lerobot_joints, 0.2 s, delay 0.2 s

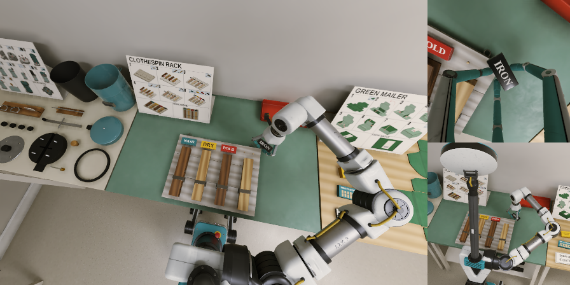R joints 128 48 -97 97 -76 97 -40, 579 -184 895, 3 -1 -100, -2 -100 1, 33, tips 0 -20 197, 30 16 200, -14 4 197. Torso joints 151. Base. Camera 281 3 1634, 35 7 -93, 18 -98 -1
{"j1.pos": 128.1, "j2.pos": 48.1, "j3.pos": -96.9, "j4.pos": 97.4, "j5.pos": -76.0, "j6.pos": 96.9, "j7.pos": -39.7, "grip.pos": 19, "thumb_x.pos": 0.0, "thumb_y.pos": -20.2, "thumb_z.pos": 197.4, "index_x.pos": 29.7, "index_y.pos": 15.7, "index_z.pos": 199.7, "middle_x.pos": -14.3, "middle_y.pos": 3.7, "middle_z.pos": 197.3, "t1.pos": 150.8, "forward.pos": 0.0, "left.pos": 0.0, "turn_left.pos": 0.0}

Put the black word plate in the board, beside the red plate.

{"j1.pos": 125.2, "j2.pos": 44.0, "j3.pos": -93.7, "j4.pos": 103.3, "j5.pos": -76.3, "j6.pos": 95.5, "j7.pos": -60.2, "grip.pos": 10, "thumb_x.pos": 0.0, "thumb_y.pos": -15.3, "thumb_z.pos": 196.3, "index_x.pos": 13.8, "index_y.pos": 5.7, "index_z.pos": 195.6, "middle_x.pos": -5.4, "middle_y.pos": 5.3, "middle_z.pos": 195.3, "t1.pos": 150.3, "forward.pos": 0.1, "left.pos": 0.1, "turn_left.pos": 0.0}
